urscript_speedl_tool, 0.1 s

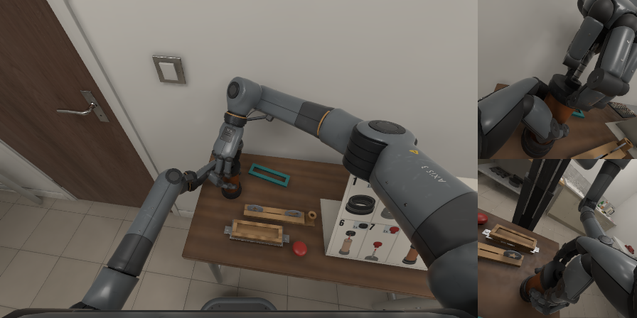R -23 540 385, 1 100 -1, -48 -1 -88, 58, tips 14 6 123, 26 79 125, 6 82 125, -14 43 56. L -13 617 391, 89 43 -16, -18 2 -98, 36, tips 17 -16 123, 25 -66 124, 6 -72 124, -14 -43 56. Base. Head 0 53. Camera 699, 0 79 61, 100 0 0

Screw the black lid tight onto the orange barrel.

speedl(in_tool([0.000, -0.001, -0.062, 0.00, 0.04, -0.39]), a=5) # right
rq_move(97) # right
set_thumb([-0.001, -0.010, -0.001]) # right
set_index([0.000, 0.009, 0.000]) # right
set_middle([0.000, 0.000, 0.000]) # right
set_ring([0.000, 0.000, 0.000]) # right
speedl(in_tool([0.000, 0.000, 0.000, 0.00, 0.00, 0.00]), a=5) # left
rq_move(197) # left
set_thumb([0.000, 0.000, 0.000]) # left
set_index([0.000, 0.000, 0.000]) # left
set_middle([0.000, 0.000, 0.000]) # left
set_ring([0.000, 0.000, 0.000]) # left
set_base([0.000, 0.000, 0.00])
set_head([0.00, 0.00])
